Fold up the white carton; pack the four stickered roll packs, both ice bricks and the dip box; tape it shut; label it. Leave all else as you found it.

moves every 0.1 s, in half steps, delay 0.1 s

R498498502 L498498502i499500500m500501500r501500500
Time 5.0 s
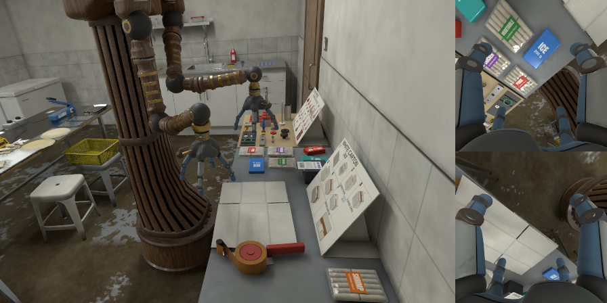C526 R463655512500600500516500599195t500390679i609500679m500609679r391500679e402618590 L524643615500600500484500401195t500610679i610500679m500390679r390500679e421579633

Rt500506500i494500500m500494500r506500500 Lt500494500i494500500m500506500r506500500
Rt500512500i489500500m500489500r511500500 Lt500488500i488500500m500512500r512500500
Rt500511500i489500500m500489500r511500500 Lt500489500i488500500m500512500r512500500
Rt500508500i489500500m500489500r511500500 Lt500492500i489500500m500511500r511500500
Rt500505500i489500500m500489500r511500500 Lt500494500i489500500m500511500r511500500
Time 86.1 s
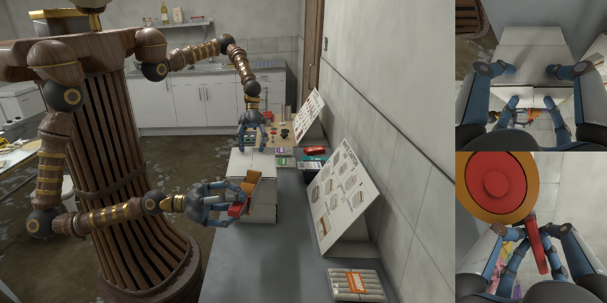C526 R497634431599500484489428432020t500481676i526505677m516521675r488500672e325653449 L514643548492585448578537550091t500555679i555499679m500444679r442499680e490540675

R498474498471500504500e501480462 Lr502504500
R496474497471500504500i461495474m485465476e501480462 Lm511501501r503504500
R497462504471498504500 Li490498498m511502501
R500428514475500503500i462494474m488466476r528503478 Lr504504500
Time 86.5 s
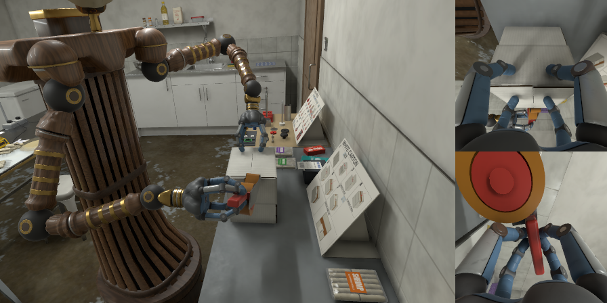C526 R497628431599500485492413451020t500480676i524506677m514520675r487498673e325649441 L514643548492585448578537550091t500555679i555499679m500444679r442499680e490540675

R504394529473500503500 Li490499498r504505500
R508382549453500508500 Lr505505499
R508384566432500511500e566428398
R510398580424500510500i462493475r528504479e582420400
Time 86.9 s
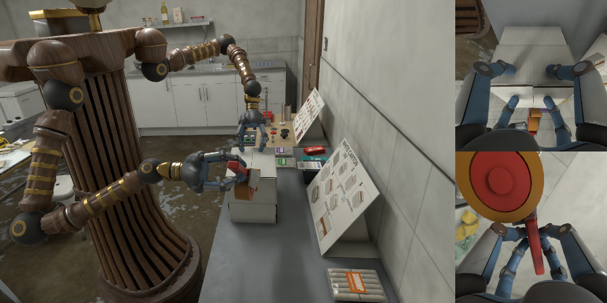C526 R499606439599500485498402482020t500480676i524505677m514520675r487498673e332641427 L513643548492585448578538549091t500555679i555500679m500445679r443499679e490540675

R512412590424500510500e600440430 Lr506505499
R515430599426500508500e610484480 Lm510502500
R517446603428500509500t499524484m489466477r528505478e610520522 Lr507505499
R515458605430500509500e611536545
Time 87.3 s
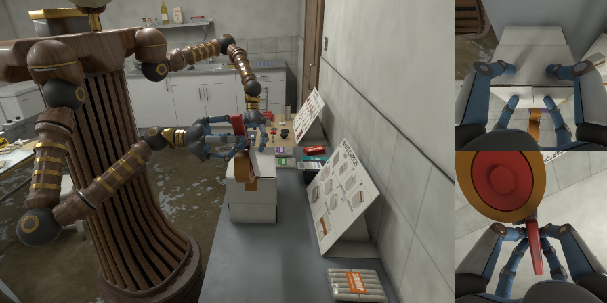C526 R502588460599500486506409541020t500480676i524505677m514520675r487497673e353628411 L513643548492585448579538549091t500555679i555500679m500445679r443500679e490540674

R514472607432500509500e608536556
R516486609430500509500t499524484i462492475m491467477r528508478e605534564 Lr508505499
R516500611432500509500e597526563
R516514609436500510500t499524484i463490474m493468477r528511477e597498541
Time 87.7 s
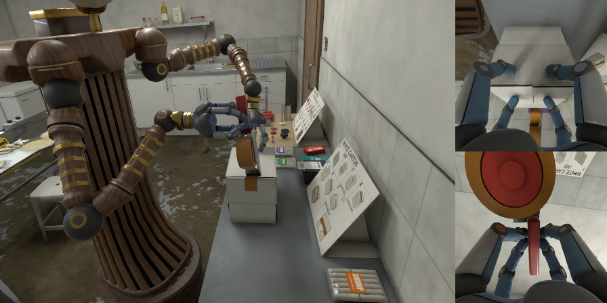C526 R506583484599501486512444582018t500481676i524506677m512519675r487494672e377635422 L513643548492585448579537549091t500555679i555500679m500444679r443499679e490540674

R514522595447500507500t499523484m494468477r528512477e584478521 Li489498498r509505499
R510530574459500505500t499523484i462489474e562482516
R504528547480500501500t499522485i462488474m495468477r528513477 Lr510506499
R501520524500500498500t499522485r528514477 Lm509503500
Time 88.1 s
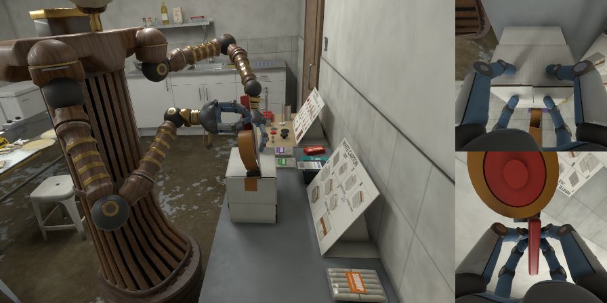C526 R509589504599500485514477596017t500482675i524506677m512519675r488495672e395633430 L514643548492585448579537549091t500555679i555500679m500444679r443499679e490540674

R499514506514500498500t498522485i462487474 Lr510506498
R498510498523498497500t498522486r528513478 Lr511506498
R497502492527498493500t498521486r527512478 Lm509504501
R496498487531498494500t498521486r526511479
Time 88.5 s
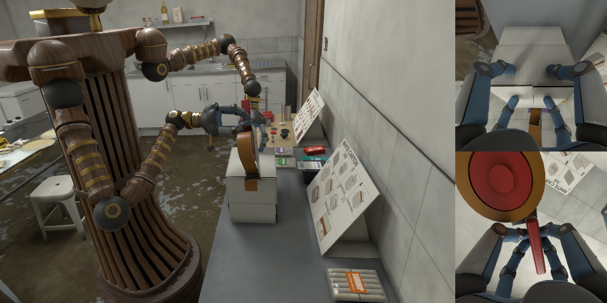C526 R509592505599501485514466593016t500483674i527504678m518519674r490498671e394637434 L513643547492585448579537549091t500555679i555500679m500444679r443500679e490540674

R496496487533498494500t498520487i459490473m487467478r524510481
R496498485533500492500t500520487i457496472m480467477r523500483 Lm509504500r512506497
R496502485535500493500e471526524
R496504485537500495500e471526524
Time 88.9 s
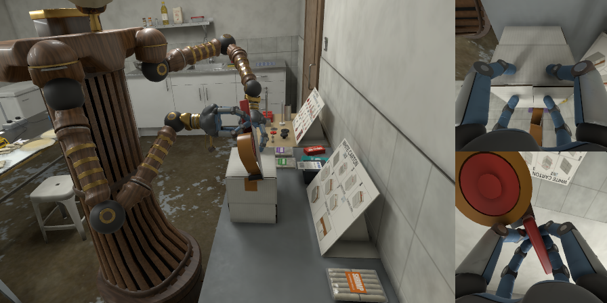C526 R508592502599499485512444582014t500484674i529502678m523518673r492501671e387644439 L513643547492585448579537549091t500555679i555500679m500445679r444500679e490540674

R497502492533498496500 Lt500500501
R496500497525498495500 Lr511505498
R496498503519498496500
Li488497497m508504500
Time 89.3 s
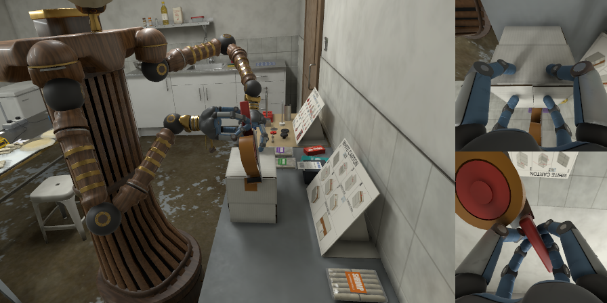C526 R508592499599499485511433573013t500483675i530500678m526515671r494500670e382647441 L513643547492585448579537549091t500555679i555500679m501445679r445501678e490540674

hold
hold
R497504508521498497500 Lt500499499
R497510508529498496500 Lm508504499
Lm507504499r511504499
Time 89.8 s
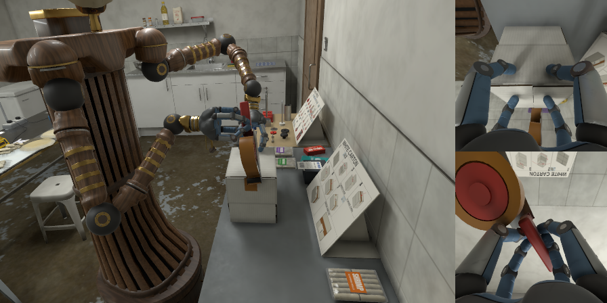C526 R508593498599499484511430570012t500482675i530499678m527514670r494499670e381648443 L513643548492585448579537549091t500555679i555500679m501445679r445501678e490540674

R498502512518496498500
hold
Li488497497
hold
R496506512 Lt500499500
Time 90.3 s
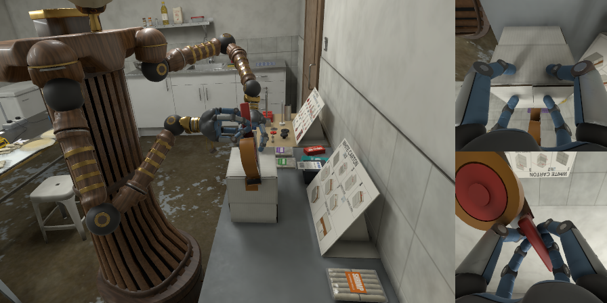C526 R508593498599499483511429569012t500482676i530498678m527514670r494499670e380650445 L514643548493585448579536550091t500555679i555500679m500444679r446501678e490539674

R496510512 Lm507505500r510503499
R498506512
R498502514
hold
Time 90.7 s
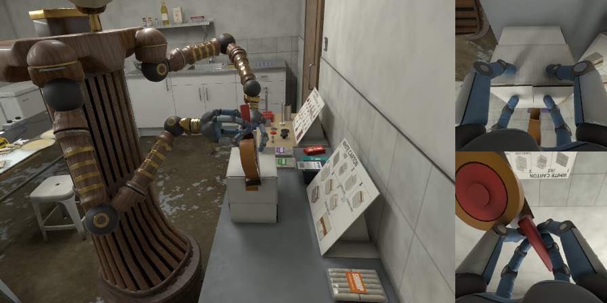C526 R508595498599499483511428569012t500482675i530498678m527514670r494499670e378650445 L514643548493585448579536550091t500555679i555500679m500444679r445501679e490539675

Li488496497
Lm506506499
R498494516520494499500
R499488524523494497500 Lr510502499
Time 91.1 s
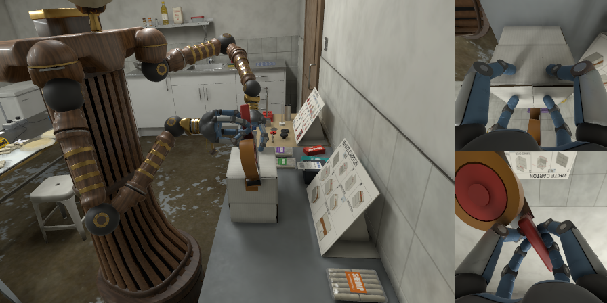C526 R508595498599499483511429569012t500482676i530498678m527513670r494499670e378650445 L514643548493585448579537550091t500555679i555500679m500444679r446501679e490540675

R499490536523494497500 Lm506506500r509502500
R502494549523494497500
R504496565525494497500 Li487496497
R504498577e531516558 Lm505506500
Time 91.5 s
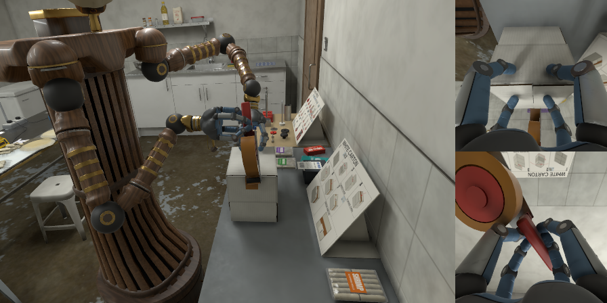C526 R509593502598499482512430570011t500481676i531497678m527512670r494498670e382650448 L514642548493585448579537550091t500556679i556501679m502445678r447502678e489539675

R505500585t500523484m472475483r519502483e530516560 Lt500497500m504506501r507500501
R506502590e528518566 L494518485t500500499i489493498m503501502r502499502
R504502595e525520572 L494508485t500505499i496491498m501493502r494498502
R502502595e519522573 L498500484t500511499i503490499m500483503r485496503
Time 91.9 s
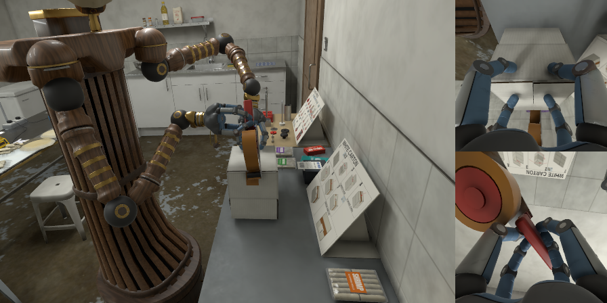C526 R511593512598497480514438577011t500479677i531495678m528510669r495497670e392649452 L514642550494585448578537551093t500561679i557505679m504449677r449505677e488539677

R498504576 L519490478507506505500t500516499i511489499m499472502r475495502
R493506556 L540484469507508511500t500518499i518483500m499466500r469497501e540510453
R493504541 L554494455504508515500t500517499i520480500m499466497r467498498e552532440
L564506446504506519500t500516499i519477500m498471496r470500496e560552429
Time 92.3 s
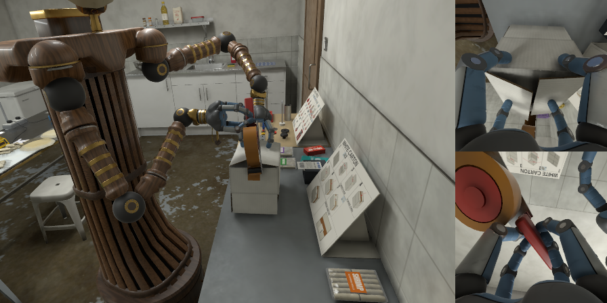C526 R512593520598497480514438577011t500479676i531495678m528510669r494497670e398648456 L521640552489588455576537553151t500588677i581512677m503417679r420499680e490537674

L566512446501504520500t500508500i510476500m497481496r491501498e558560425
R493502535 L567516448501502520500t500500501i496477502m497492498r504501500e555564420
R500500564 L569514449501500520500t500493503i483477505m496502501r509501502e549560420
R504502595 L565514448499498520500t500479504i474488510m497514506r509500503e546556413
